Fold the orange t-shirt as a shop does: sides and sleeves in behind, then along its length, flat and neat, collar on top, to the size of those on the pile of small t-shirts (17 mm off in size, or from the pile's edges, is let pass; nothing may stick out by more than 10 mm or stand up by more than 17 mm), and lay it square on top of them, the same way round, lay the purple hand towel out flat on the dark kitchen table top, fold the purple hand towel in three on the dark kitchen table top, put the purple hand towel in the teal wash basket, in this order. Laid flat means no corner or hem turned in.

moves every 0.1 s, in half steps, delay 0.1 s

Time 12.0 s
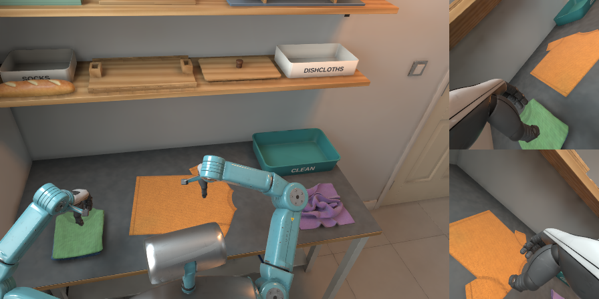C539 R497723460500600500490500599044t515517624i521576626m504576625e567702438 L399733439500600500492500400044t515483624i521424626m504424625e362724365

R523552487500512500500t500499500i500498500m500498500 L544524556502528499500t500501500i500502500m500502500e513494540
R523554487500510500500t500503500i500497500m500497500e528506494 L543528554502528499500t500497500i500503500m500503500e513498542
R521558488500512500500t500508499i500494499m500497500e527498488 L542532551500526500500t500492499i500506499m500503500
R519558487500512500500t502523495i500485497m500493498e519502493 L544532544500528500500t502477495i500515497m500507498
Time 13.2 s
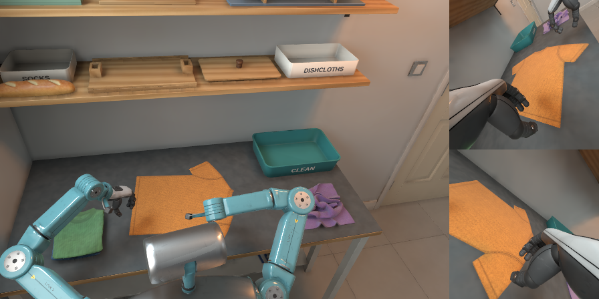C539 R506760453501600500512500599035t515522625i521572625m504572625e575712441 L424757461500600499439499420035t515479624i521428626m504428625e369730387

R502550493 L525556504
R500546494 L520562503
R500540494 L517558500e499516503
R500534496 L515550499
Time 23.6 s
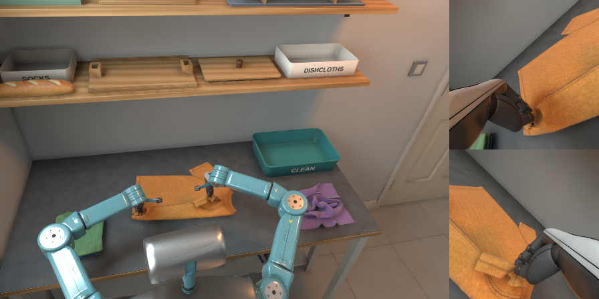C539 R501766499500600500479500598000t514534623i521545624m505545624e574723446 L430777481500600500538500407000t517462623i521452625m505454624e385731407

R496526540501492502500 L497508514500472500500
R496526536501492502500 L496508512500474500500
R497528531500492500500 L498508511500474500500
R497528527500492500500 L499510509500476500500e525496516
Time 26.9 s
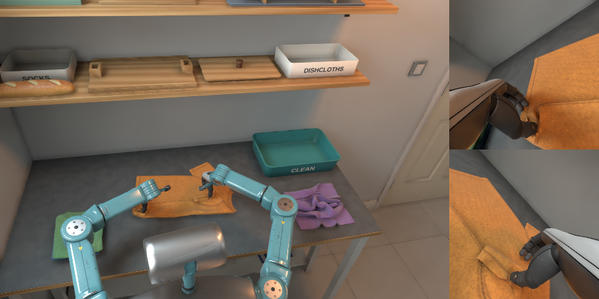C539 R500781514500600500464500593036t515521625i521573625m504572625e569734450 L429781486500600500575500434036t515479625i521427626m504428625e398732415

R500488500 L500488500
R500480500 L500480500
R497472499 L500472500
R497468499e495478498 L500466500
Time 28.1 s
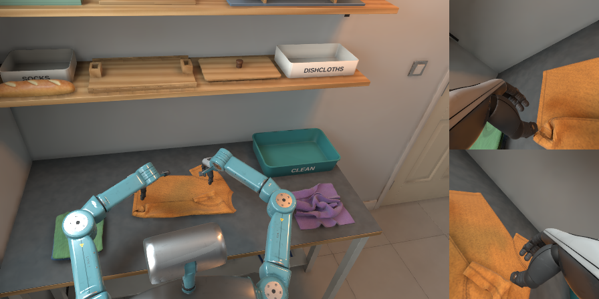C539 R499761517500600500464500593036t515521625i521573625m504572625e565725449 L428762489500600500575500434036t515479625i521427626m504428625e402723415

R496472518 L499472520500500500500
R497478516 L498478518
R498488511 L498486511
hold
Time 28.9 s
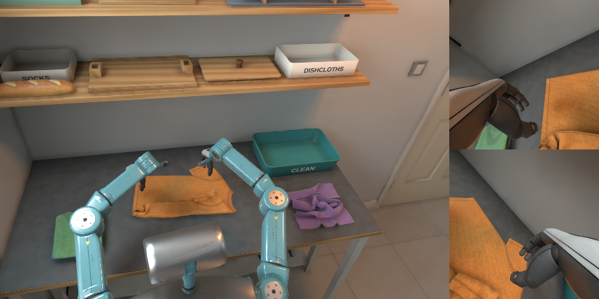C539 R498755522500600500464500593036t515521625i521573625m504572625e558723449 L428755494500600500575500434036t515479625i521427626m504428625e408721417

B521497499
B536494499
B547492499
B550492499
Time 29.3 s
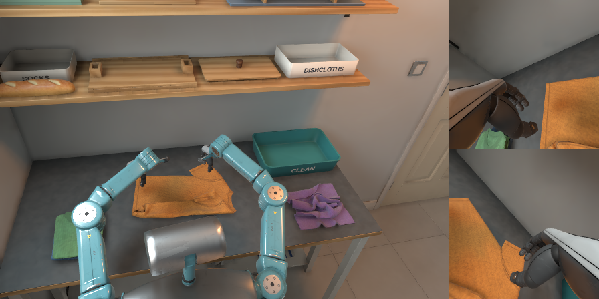C539 R498755533500600501465499594036t515521625i521573625m504572625e557723463 L427755505500600500575500434036t515479625i521428626m504428625e407721431

B547493499
B537494499
B522496500
hold
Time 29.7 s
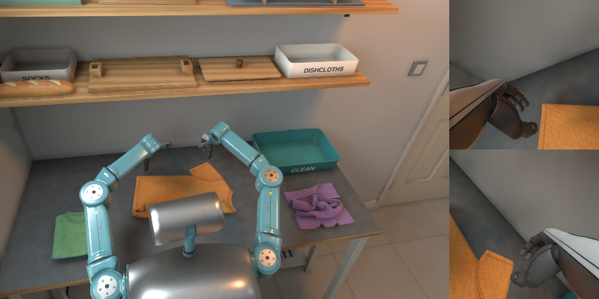C539 R497755553500600500465500594036t515521625i521573625m504572625e556723480 L426756525500600499575500434036t515479625i521428626m504428625e406721448

hold
hold
hold
hold
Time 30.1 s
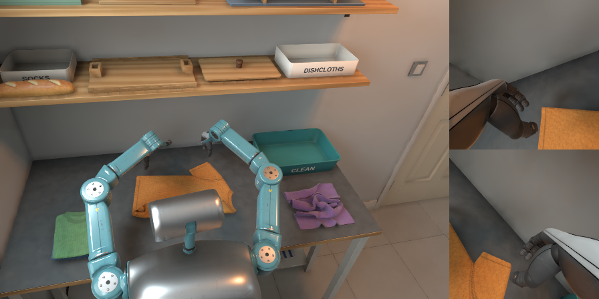C539 R497755552500600500465500594036t515521625i521573625m504572625e556723480 L426755525500600500575500434036t515479625i521428626m504428625e406721448

hold
R504500464t500504500i500499500m500498500 L508500469t500497500i500503500m500502500
R510502428500498500500t500509500i500493500m500492500 L514502439t500492500i500508500m500507500
R515500403t500513500i500489500m500488500 L519500418500498500500t500487500i500513500m500512500e454486474
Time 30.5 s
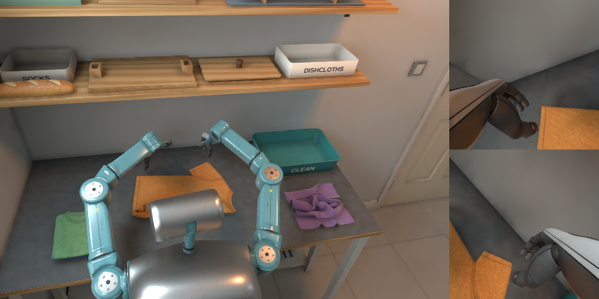C539 R497755550500600500465500594035t515522625i521572625m504572625e559723479 L427756523500600500575500434035t515478625i521428626m504428625e404720447

R514502395t500506500i500489500m500489500 L521502411t500496499i500503499m500501499e460468468
R514508388498498501500t500505500i500495500m500494500e567492473 L523508406500498500500t501486496i499510497m500505498e468454461
R516512387t500501500i500499500m500499500e560492472 L522512404498496501500t500497500i500504500m500505500e477452461
R516512392497496499500t500509498i500496499m500498499 L521512407497496499500t500500501i500502501m500503501e479462465
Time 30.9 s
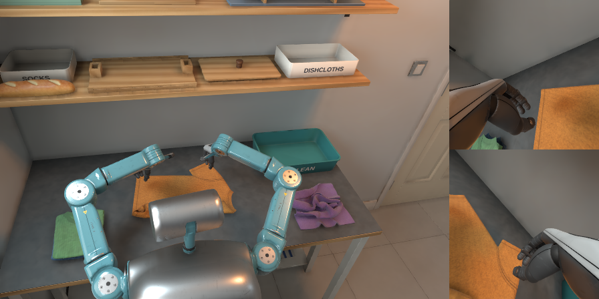C539 R500756528500600501464499593013t515532625i521561625m504559626e575722475 L431756505499600501576501435015t515467623i521438625m504435624e395715440

R515518401t500502500i500498500m500499500 L518518415497496499500t500502502i500500501m500503501e485470471
R511522415t500506498i500497499m500497499 L516524428t501490497i500508498m500504499e494472477
R510524428498496501500t500498500i500500501m500501500 L515526441498496501500t500499500i500501500m500502500e498484488
R506526447m500501500 L510526458e497498497
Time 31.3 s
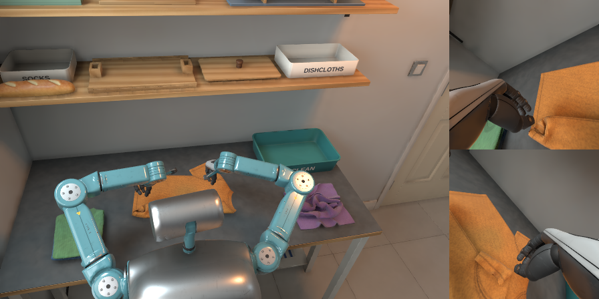C539 R504760505500600501462499592005t515538624i521558625m504557625e586722469 L436761485500600501577501437002t516461623i521445624m504442625e392707433

R504530464 L506528470497498499500i500496501e496506501
R503532480497498499500 L503532484
R500534489 L502536493500498500500
R500542496500498500500 L502542499
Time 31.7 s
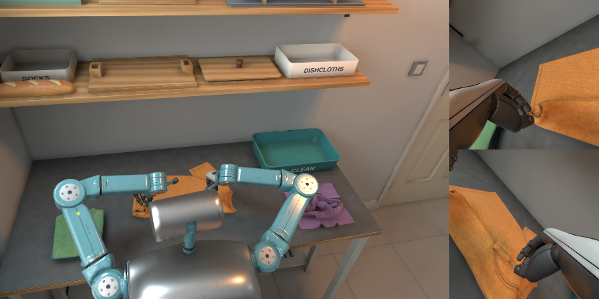C539 R505766498500600500460500592008t515535624i521559626m504559625e588723469 L437766480500600500578500438008t515465624i521442625m504442625e391708434

R500548500 L500544500
R500532500 L500528500
R500512500
hold
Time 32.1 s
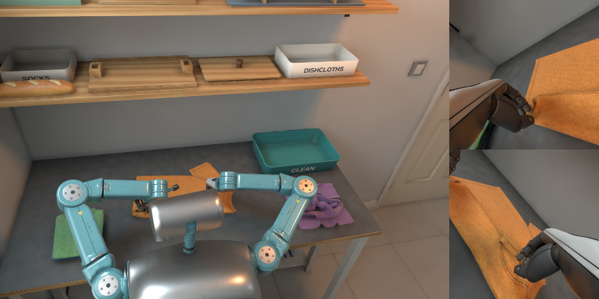C539 R505774498500600500459500591008t515535624i521559626m504559625e589727470 L437774480500600500579500438008t515465624i521442625m504442625e392712436

hold
R500510500 L500510500
R500520500 L500520500
R500524500 L500524500
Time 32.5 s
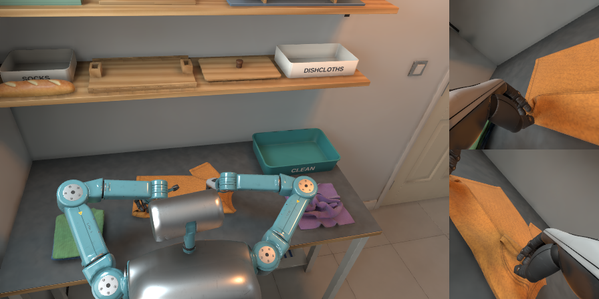C539 R505776498500600500459500591008t515535624i521559626m504559625e589729470 L437776479500600500579500438008t515465624i521442625m504442625e392713437

R500522500 L500520500
R500518500 L500516500
R499514503 L500512500
R496508508 L495508504
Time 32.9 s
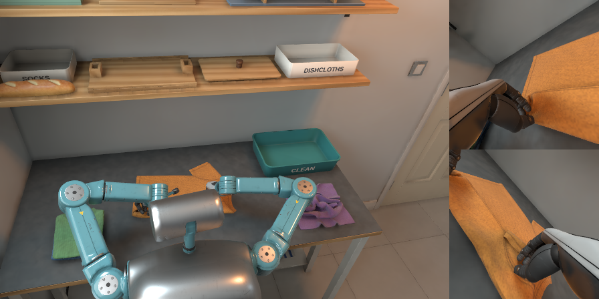C539 R505780498500600500459500591008t515535624i521559626m504559625e589730470 L438779479500600500579500438008t515465624i521442625m504442625e392714438

R492504514 L488504509
R492502518 L487502511
R492500520 L487500511e493496494
R492500520 L487500511
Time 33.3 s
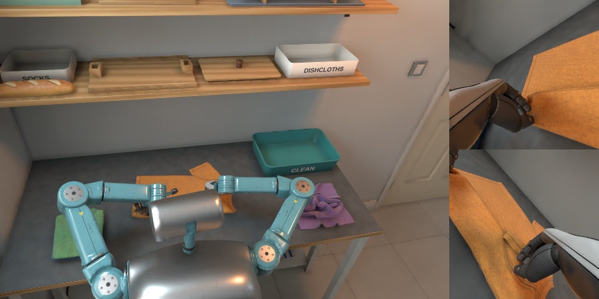C539 R503781501500600500459500591008t515535624i521559626m504559625e587731472 L435781481500600500579500438008t515465624i521442625m504442625e390715437

R492500518 L486498509
R492500518 L486502509
R492500518 L487500511
R492500518 L487500511
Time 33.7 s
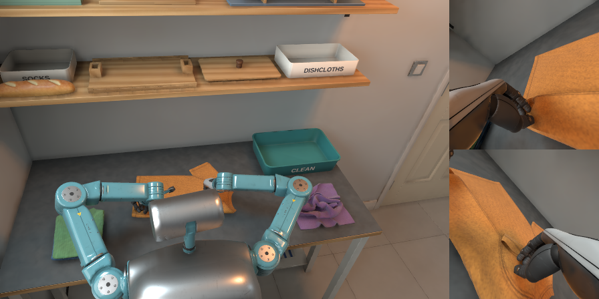C539 R502781504500600500459500591008t515535624i521559626m504559625e585731472 L433781483500600500579500438008t515465624i521442625m504442625e389715436

R492500518e487492505 L487500511
R492500520 L489500510
R492500520 L488500509
R492500518 L486500509
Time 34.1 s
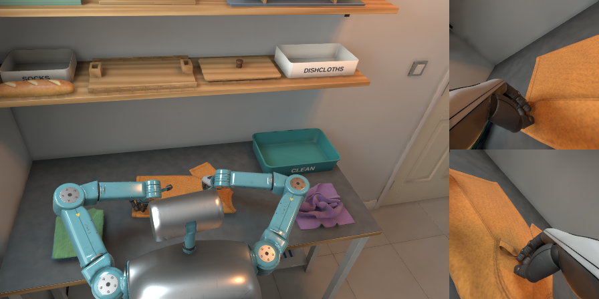C539 R500781509500600500459500591008t515535624i521559626m504559625e582730474 L430780486500600500579500438008t515465624i521442625m504442625e387716435

R492500518 L487500511
R492500518 L487500511
R492500518 L487500511
R492500518 L486500509
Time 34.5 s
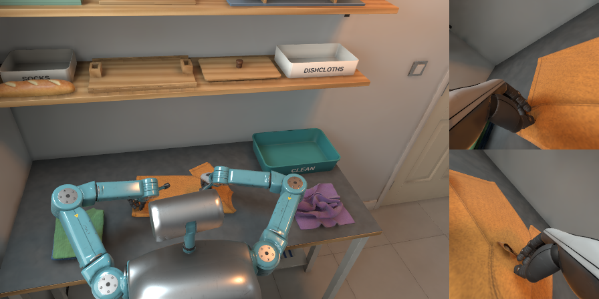C539 R498781513500600500459500591008t515535624i521559626m504559625e580731475 L427780488500600500579500438008t515465624i521442625m504442625e386717435

R492502518 L486500509
R492500520 L489500510
R492500520 L489500510
R492500518 L486500509
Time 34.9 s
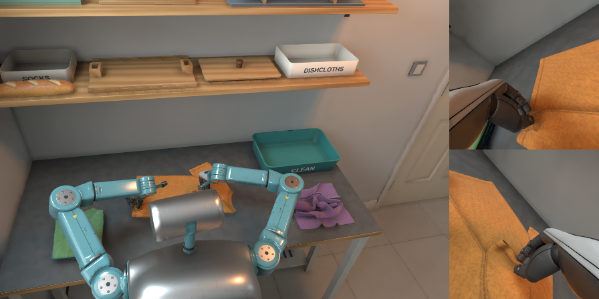C539 R496781516500600500459500591008t515535624i521559626m504559625e578731476 L424780490500600500579500438008t515465624i521442625m504442625e385717434

R492500518 L486500509
R492500518 L487500511
R494498519 L487500511
R494492517 L487494511
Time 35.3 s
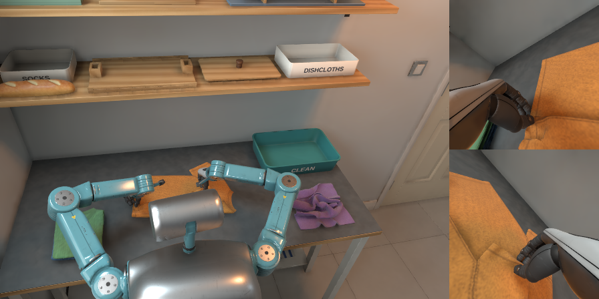C539 R494781521500600500459500591008t515535624i521559626m504559625e575732477 L421780492500600500579500438008t515465624i521442625m504442625e384718433

R491486516 L487484511
R492476518 L487476511
R494472517e492492501 L486472509e498484490
R494474513e491480499 L488474509
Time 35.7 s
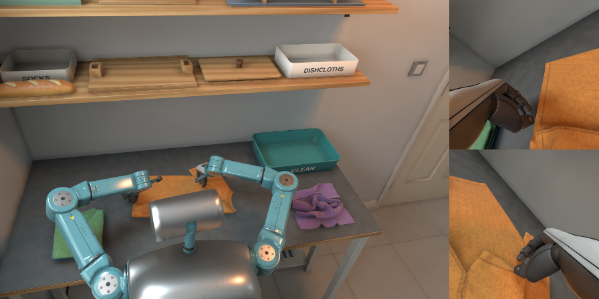C539 R493777525500600500459500591008t515535624i521559626m504559625e572730478 L418777495500600500579500438008t515465624i521442625m504442625e383716432

R496478508e491480499 L492478507
R498486505e496492500 L495488504
hold
hold
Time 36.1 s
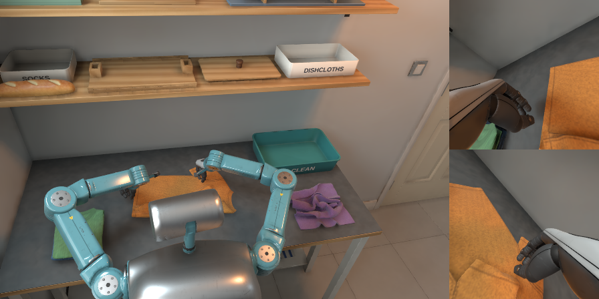C539 R492773526500600500459500591008t515535624i521559626m504559625e571728478 L417773496500600500579500438008t515465624i521442625m504442625e383715431

hold
R508502486 L507500489500508500500
R515500471 L511500477500516500500
R520498461 L514500469500522500500
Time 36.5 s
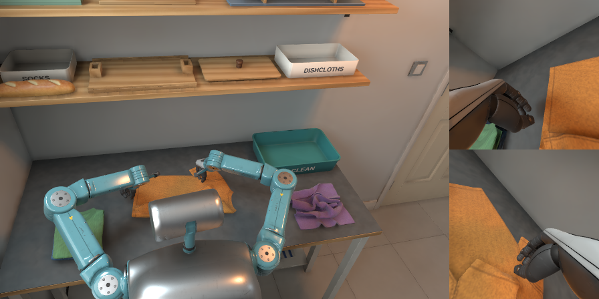C539 R493774525500600500459500591008t515535624i521559626m504559625e572728478 L417773495500600500577500437008t515465624i521442625m504442625e382715430

R523500458 L515500467500526500500
R524502455 L517500466499530498500
R524502455 L517500466499532498500
R523502458 L515502467500534500500
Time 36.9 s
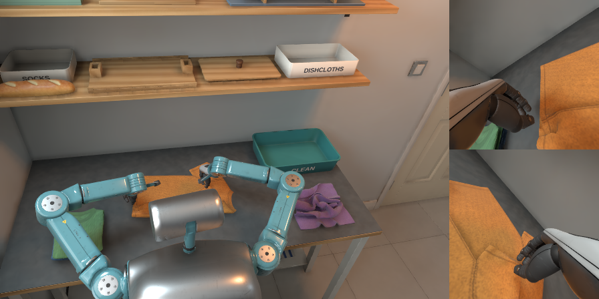C539 R497774516500600501459499591008t515535624i521559626m504559625e579728475 L421773488500600500564500423008t515465624i521442625m504442625e378716426

R520504461 L516502468500536500500e479502472
R515504467e519494489 L514502474500536500500e476502470
R514504474 L511504477498536501500
R510504481 L506504483497536499500
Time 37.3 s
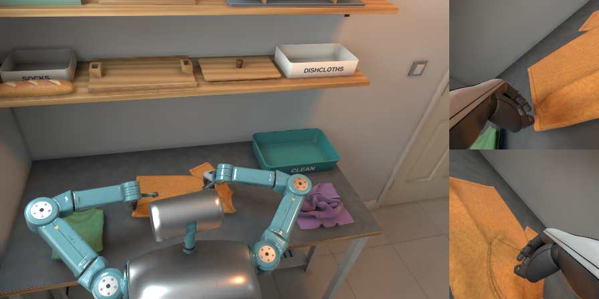C539 R502774508500600501459499591008t515535624i521559626m504559625e585728472 L424773481500600501542501409008t515465624i521442625m504442625e372716419

R507508489 L507506489499534498500
R502512495 L504506494500530500500
R499518498 L500508496500524500500
R500522500 L499520498
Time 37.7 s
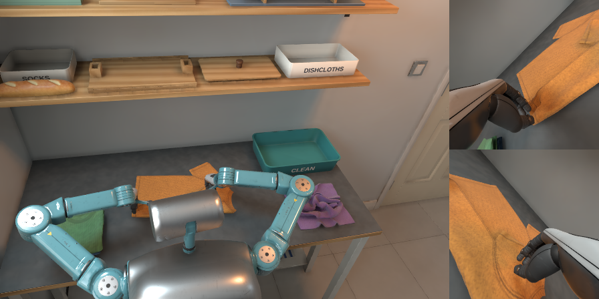C539 R503776505500600500459500591008t515535624i521559626m504559625e586728471 L426774479500600500518500402008t515465624i521442625m504442625e368720414

R500524500 L500530500499504498500
R500516500 L500524500
L500508500500500500500
hold
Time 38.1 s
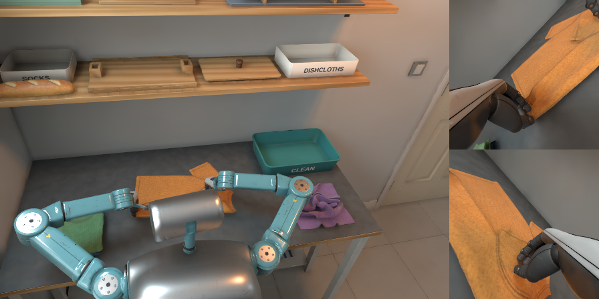C539 R503780505500600500459500591008t515535624i521559626m504559625e587731472 L425779478500600500512500401008t515465624i521442625m504442625e366723414

hold
hold
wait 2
R500504500 L500504500
R500506500 L500506500
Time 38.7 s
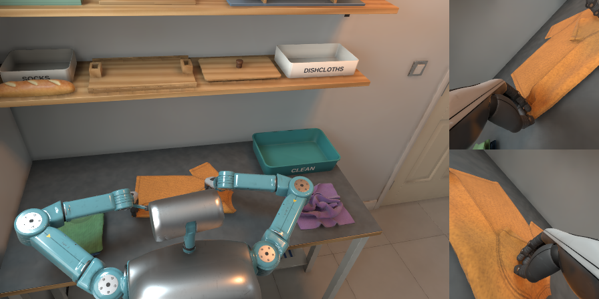C539 R503780505500600500459500591008t515535624i521559626m504559625e586731472 L425779478500600500512500401008t515465624i521442625m504442625e367723414

R500508500 L500508500
R500506500 L500506500
R500504500 L500504500
hold
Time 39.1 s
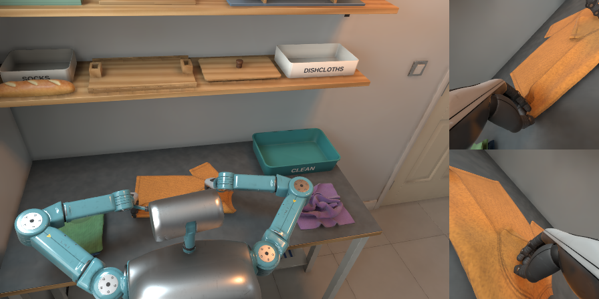C539 R503782505500600500459500591008t515535624i521559626m504559625e586731472 L426781478500600500512500401008t515465624i521442625m504442625e366724414

hold
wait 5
R501500497 L500500511e501492504
R502502495 L497500520
R502502495 L498500524
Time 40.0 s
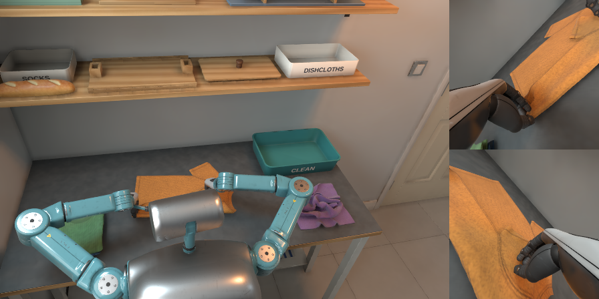C539 R503782505500600500459500591008t515535624i521559626m504559625e587731472 L425781479500600500512500401008t515465624i521442625m504442625e367723414

R502500495 L498502522
R502500495 L498500522
R500500496 L498500522
R500500496 L498500524
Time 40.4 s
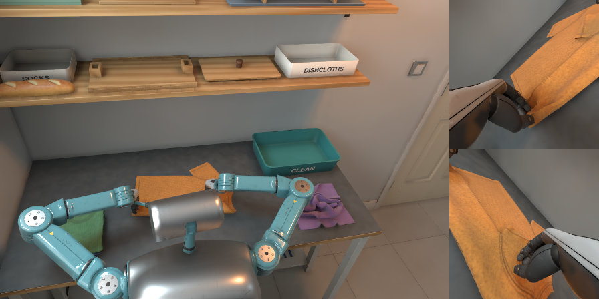C539 R504782503500600500459500591008t515535624i521559626m504559625e587732471 L425781485500600500512500401008t515465624i521442625m504442625e368723417

R502500495 L496500525
R502500495 L498500522
R502500495 L498500522
L498500522
